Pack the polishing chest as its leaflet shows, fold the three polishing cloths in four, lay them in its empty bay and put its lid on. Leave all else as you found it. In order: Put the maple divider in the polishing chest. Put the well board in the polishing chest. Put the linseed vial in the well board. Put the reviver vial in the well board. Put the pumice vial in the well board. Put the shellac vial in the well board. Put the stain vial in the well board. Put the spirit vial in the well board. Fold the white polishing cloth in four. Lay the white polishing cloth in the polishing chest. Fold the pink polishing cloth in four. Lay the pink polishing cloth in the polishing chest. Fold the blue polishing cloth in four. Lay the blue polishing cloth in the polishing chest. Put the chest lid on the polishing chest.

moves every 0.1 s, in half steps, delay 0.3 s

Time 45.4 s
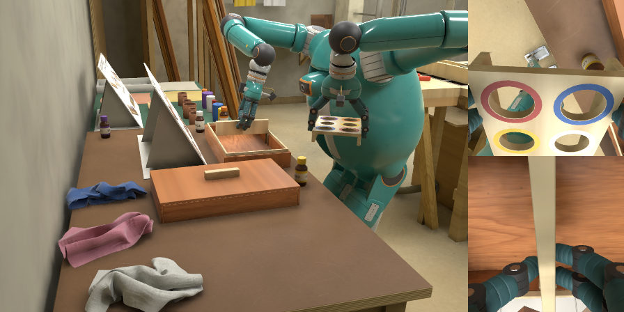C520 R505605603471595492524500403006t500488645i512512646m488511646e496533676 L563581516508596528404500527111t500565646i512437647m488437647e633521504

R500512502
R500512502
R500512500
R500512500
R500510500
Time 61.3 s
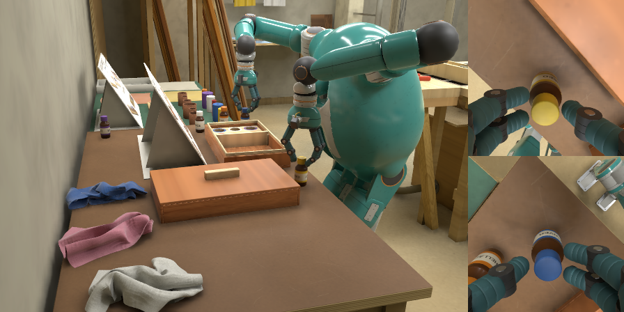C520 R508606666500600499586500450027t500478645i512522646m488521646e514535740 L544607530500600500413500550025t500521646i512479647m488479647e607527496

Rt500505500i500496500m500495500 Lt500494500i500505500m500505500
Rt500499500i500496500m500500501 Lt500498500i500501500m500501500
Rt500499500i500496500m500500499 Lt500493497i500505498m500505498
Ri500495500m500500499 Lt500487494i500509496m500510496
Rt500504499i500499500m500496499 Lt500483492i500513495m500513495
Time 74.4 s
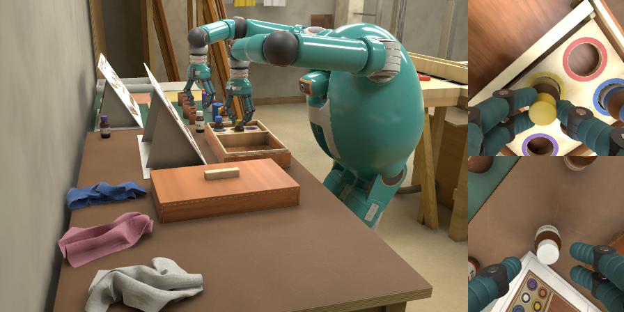C520 R466599652500600500587500450042t500470646i512529646m488529647e501538719 L503604615500600500413500550014t500515646i512484646m488484646e529536545

R500520500
R500516500
hold
hold
hold
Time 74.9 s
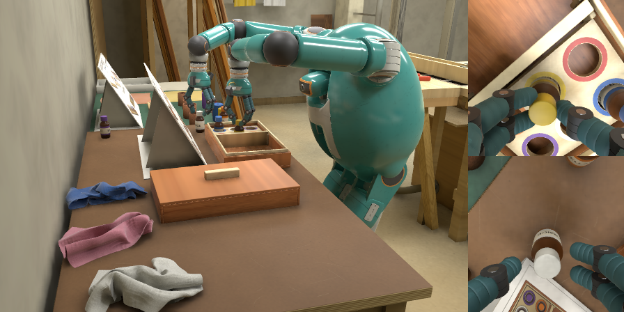C520 R466606652500600500587500450042t500470646i512529646m488529647e500540719 L503604615500600500413500550014t500515646i512484646m488484646e529537545

R500500500t500505500i500495500m500495500 Lt500492497i500507498m500507498
Lt500500499i500501500m500501500
Rt500505500m500495500 Lt500501500i500498500m500499500
Rt500505500i500495500m500495500 Lt500502500i500497500m500497500
Rt500505500i500495500m500495500 Lt500503500i500496500m500496500
Rt500505500m500495500 Lt500509500i500492500m500492500
Rt500505500i500495500m500495500 Lt500510500i500491500m500491500
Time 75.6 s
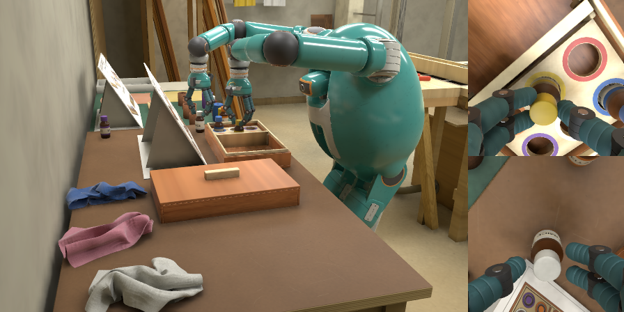C520 R466606652500600500587500450033t500475646i512524646m488524647e500540719 L503604615500600500413500550017t500517646i512483647m488483647e529536545

Rt500505500i500496500m500495500 Lt500507500i500494500m500494500
Rt500505500i500495500m500495500
Rt500503500i500495500m500495500
Rt500500499i500495500m500500499
Rt500502499i500499500m500498499
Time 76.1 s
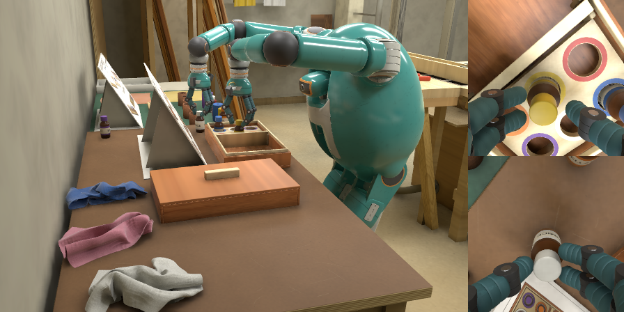C520 R466606652500600500587500450018t500482646i512517646m488517647e500540719 L503604615500600500413500550036t500527646i512474647m488474647e529536545

Rt500509497i500497498m500494498
Rt500515495i500493497m500490497
Rt500513495
Ri500492497
Rm500490497
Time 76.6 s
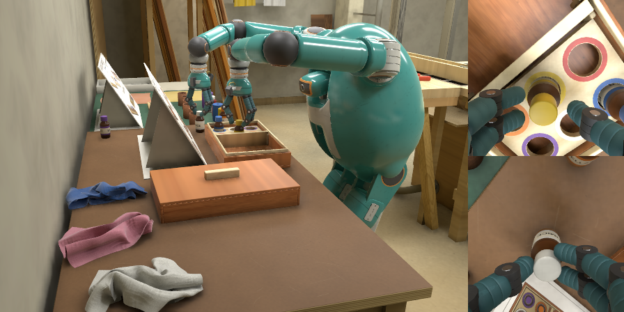C520 R466606652500600500587500450015t500484645i512515646m488516647e500540719 L503604615500600500413500550037t500527646i512474647m488474647e529536545

hold
hold
R500490500 L500486500
R502478500 L500470500
R502466500 L500452500
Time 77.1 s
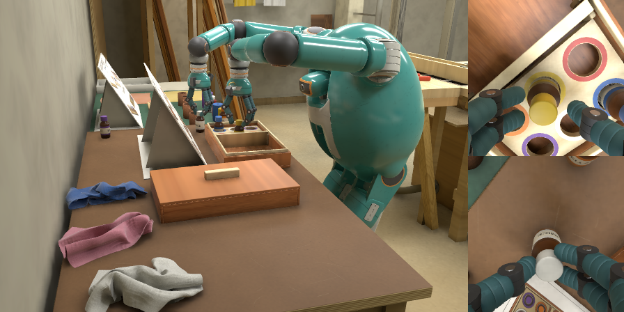C520 R466606652500600500587500450014t500484645i512515646m488516647e500540719 L503604615500600500413501550037t500527646i512474647m488474647e529536545

R502458500 L502442500
R502454500500502500500t500512495i500490496m500488495 L502438494
R502454500t500514494i500489496m500487495 L505446484
R502454500t500515494i500488496m500486495 L509456470500502500500
R504454500 L514468456e525476459
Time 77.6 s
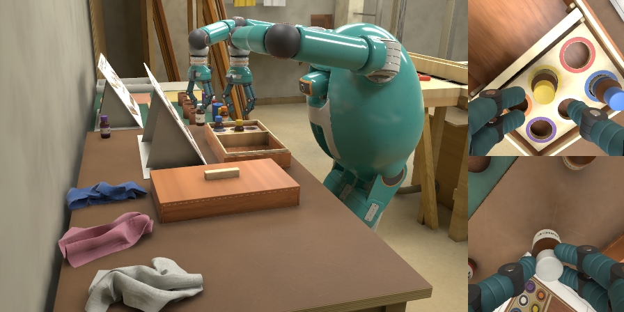C520 R467597652500600500587500450014t500484645i512515646m488516647e501536719 L503591614500600500413500550037t500527646i512474647m488474647e530530545

R510460498 L518474447
R514466494 L520478441
R522474491 L520480441
R528482489e504482500 L518482441
R534490487 L518482441
